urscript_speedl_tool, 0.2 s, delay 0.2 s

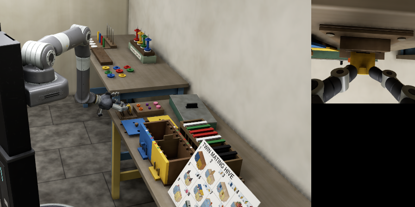R -133 1018 2020, 87 36 35, -38 0 93, 19, tips 0 -22 175, 30 125 157, 0 20 178, -30 124 157. Base. Camera 1083, 3 44 90, 100 -6 0

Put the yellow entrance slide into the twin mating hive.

speedl(in_tool([0.002, -0.001, 0.006, 0.00, 0.00, 0.00]), a=5)
rq_move(223)
set_thumb([0.000, 0.000, 0.000])
set_index([0.000, 0.000, 0.000])
set_middle([0.000, 0.000, 0.000])
set_ring([0.000, 0.000, 0.000])
set_base([0.000, 0.000, 0.00])
